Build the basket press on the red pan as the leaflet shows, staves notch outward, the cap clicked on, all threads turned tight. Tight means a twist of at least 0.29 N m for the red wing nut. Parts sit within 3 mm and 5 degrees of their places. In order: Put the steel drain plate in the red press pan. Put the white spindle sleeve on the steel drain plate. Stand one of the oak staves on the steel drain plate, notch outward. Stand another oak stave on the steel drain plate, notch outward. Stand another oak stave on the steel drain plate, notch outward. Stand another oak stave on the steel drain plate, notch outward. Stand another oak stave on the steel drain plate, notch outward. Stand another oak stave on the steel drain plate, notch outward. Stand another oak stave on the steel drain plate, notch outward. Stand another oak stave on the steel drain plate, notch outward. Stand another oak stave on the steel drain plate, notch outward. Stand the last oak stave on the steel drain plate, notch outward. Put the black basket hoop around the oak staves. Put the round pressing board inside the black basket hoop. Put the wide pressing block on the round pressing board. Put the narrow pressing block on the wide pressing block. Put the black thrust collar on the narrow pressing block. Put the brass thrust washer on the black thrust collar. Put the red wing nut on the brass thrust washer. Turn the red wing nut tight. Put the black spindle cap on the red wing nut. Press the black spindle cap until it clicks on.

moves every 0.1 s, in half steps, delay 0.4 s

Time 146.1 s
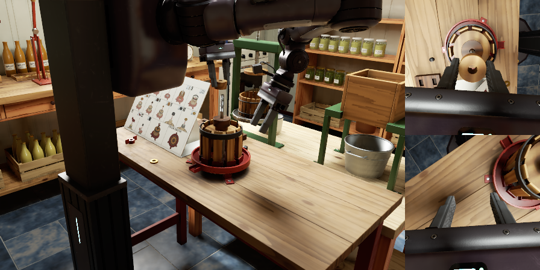C522 R542590480458590489475500597055e572503418 L517568519513597478416499446041e450491580

L497564501
L497572498
L497568498
L496550500
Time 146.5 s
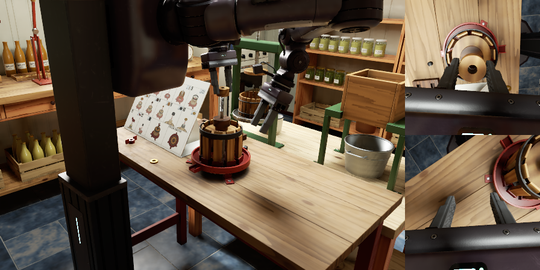C522 R542590480458590489475500597055e572503418 L518574516514596478416500446041e453494580

L497530501
L497512501
L496502500
hold
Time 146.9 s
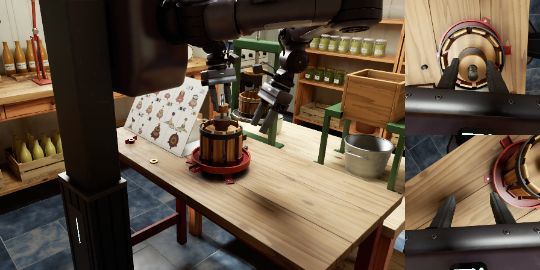C522 R542590480458590489475500597055e572503418 L518589516514596478416500446041e455502580

hold
L497500501502500501512
hold
hold
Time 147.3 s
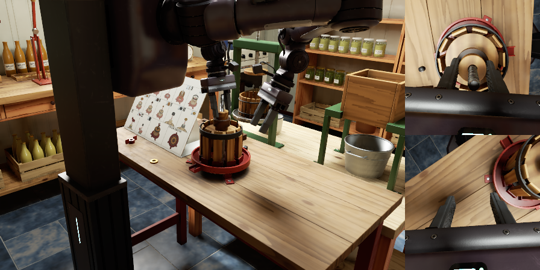C522 R542590480458590489475500597055e572503418 L518593516515596478416500446041e455505580

hold
hold
hold
L496496500
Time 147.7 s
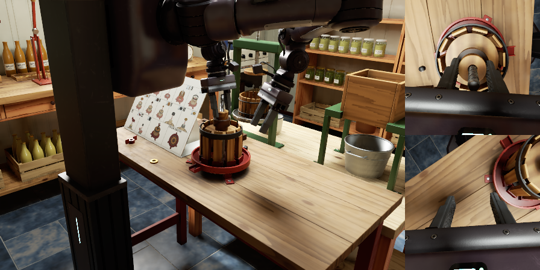C522 R542590480458590489475500597055e572503418 L518593516514597478416500447041e456505580

L495484501
L495472509
L497462529503500502500
L501458554507500504500
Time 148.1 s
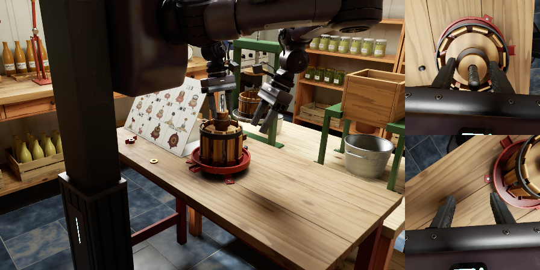C522 R542590480458590489475500597055e572503418 L518593517514597478416500446053e456505580

L512476586508500507500
L522500613509500508505e494478499
L522514626512500507500
L516518627512500507500
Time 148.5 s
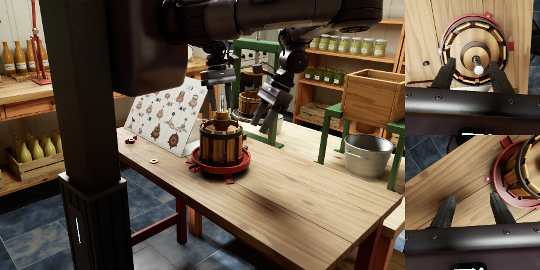C522 R542590480458590489475500597055e572503418 L518587521513597480415501447053e454501580

L504520628512500507500
L496520627513500505500
L482522626513500505500
L470524626512500507500
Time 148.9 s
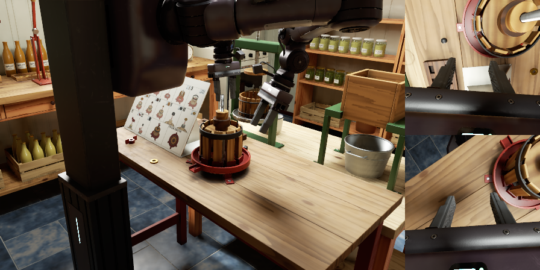C522 R542590480458590489475500597055e572503418 L523587546508599488416500446057e451496581

L459526622510500506500
L450528617510500506500
L443532610510500506500
L436536606510500506500
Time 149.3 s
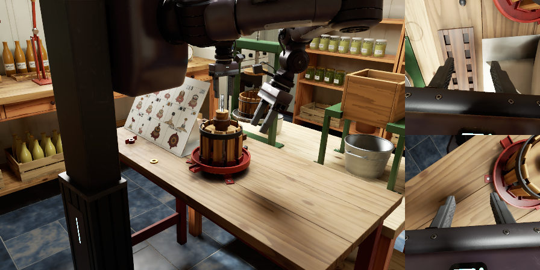C522 R542590480458590489475500597055e572503417 L521592574502600496415500447058e450496581

L429540602510500506500
L427544598511500504500
L423550592511500504500
L423552589509500505500
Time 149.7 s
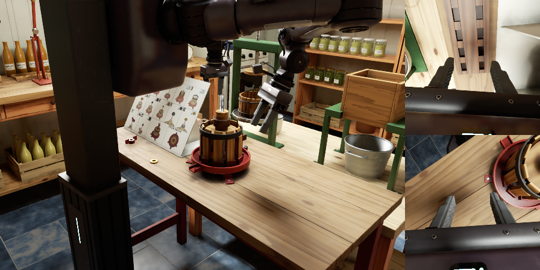C522 R542590480458590489475500597055e572503417 L511599600497600503415500447058e446498583

L422556586509500505500
L422560582509500505500
L423562576509500505500
L429562570509500505500
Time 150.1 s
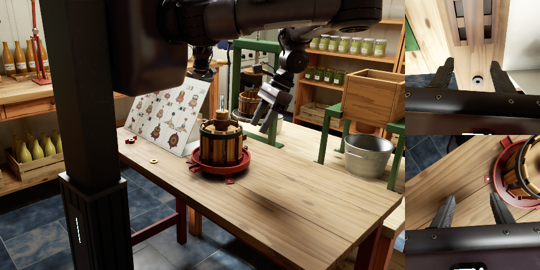C522 R542590480458590489475500597055e572503417 L495610622493599511415500447058e441503586

L442556556508500502500
L456546539508500502500
L470532524507500504500
L485520510
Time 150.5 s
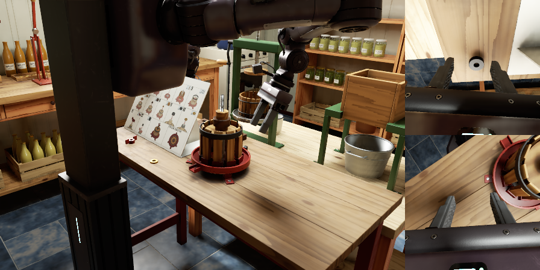C522 R542590480458590489475500597055e572503417 L478624641489598517415499447058e438512587

L495508501
hold
hold
hold
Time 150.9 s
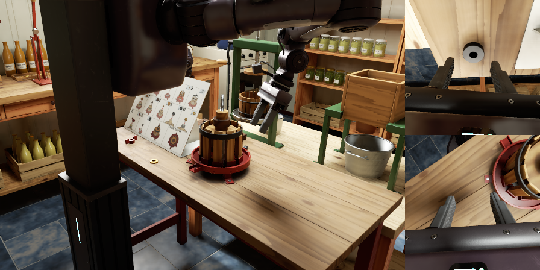C522 R542590480458590489475500597055e572503417 L469633649486597521415500447058e440521586

hold
L499496497
hold
L499496495
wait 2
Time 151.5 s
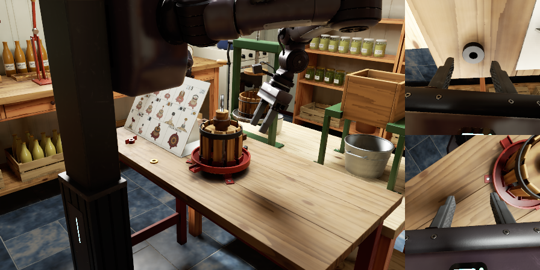C522 R542590480458590489475500597055e572503417 L469634649486597521415500447058e440523585

hold
L498512496502500501500
L498526496
L498530496
L498522496501500498460
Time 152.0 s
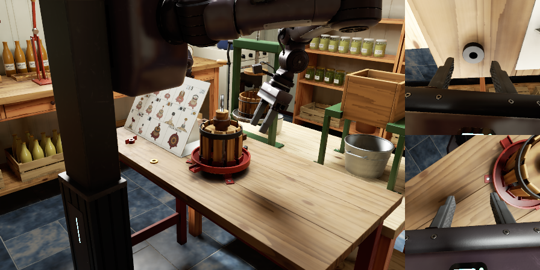C522 R542590480458590489475500597055e572503417 L469634649486597521415500447058e440522586

L498512496501500498460
L497502498500500500460
hold
L498498496502500501460
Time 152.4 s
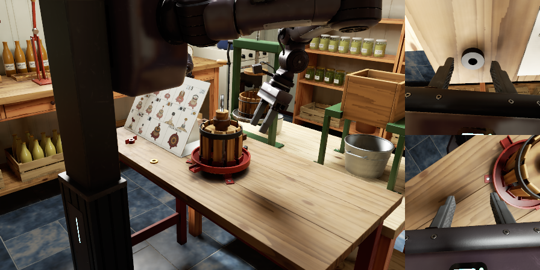C522 R542590480458590489475500597055e572503417 L469639649486597522415500447058e442527584

L498498496502500501464
hold
L499496497
L499492497
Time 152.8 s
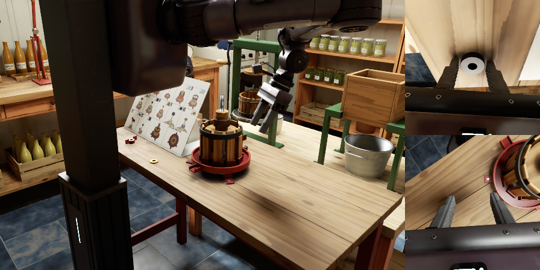C522 R542590480458590489475500597055e572503417 L469640649486597522415500447037e443528584

L499482497
L502470492
L521458473498504499500
L544448449498510499500
L563440432500518500500
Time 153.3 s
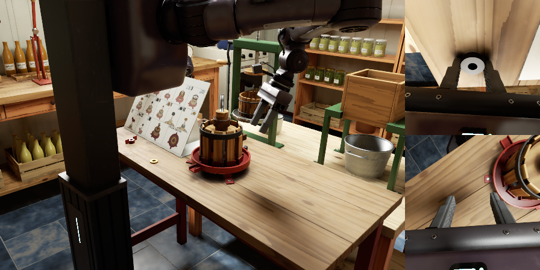C522 R542590480458590489475500597055e572503417 L469640649486596522415500447036e443528584

L572438419500524500500
L575438414500526500500
L575440414500526500500
L574442413499526502500
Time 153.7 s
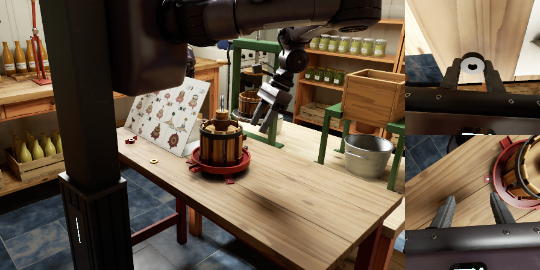C522 R542590480458590489475500597055e572503417 L475632643487597522413500450036e440518586

L572440412497528501500e538458483
L568440410498528499500e534456481
L565440408500528500500
L560440405500530500500
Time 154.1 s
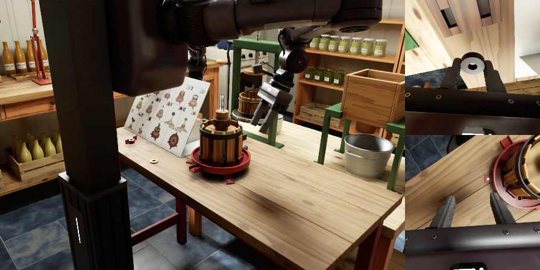C522 R542590480458590489475500597055e572503417 L491619625492596525405500468036e441506586

L556438400500532500500
L548438398500532500500
L540438396498534499500
L529438394498534499500
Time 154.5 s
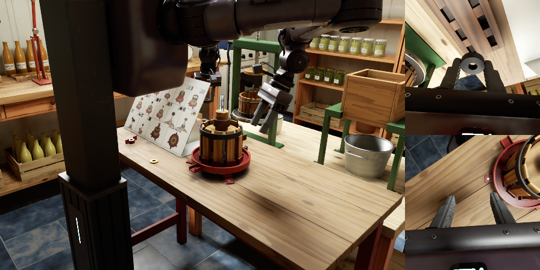C522 R542590480458590489475500597055e572503417 L507606606497597526401500489036e448496582

L519438391500532500500
L507440388500532500500
L499444386500530500500
L491448384500524500500
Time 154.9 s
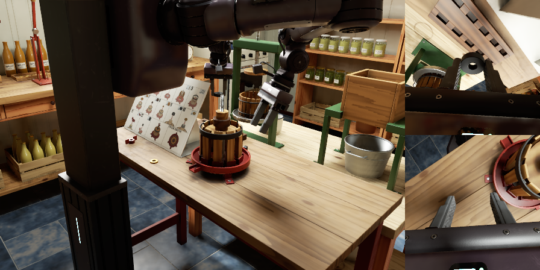C522 R542590480458590489475500597055e572503417 L518592583504597526401500514036e453487577

L487452384499520502500e522464462
L486460385e528454444
L488470389e534462441
L492480403e535482451
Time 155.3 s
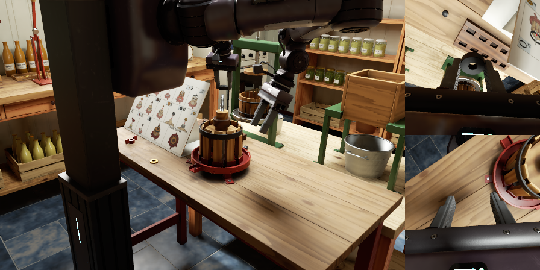C522 R542590480458590489475500597055e572503417 L521579558510596524408500538036e455478571

L498488425
L500494452498502499500
L498496471
L496498486
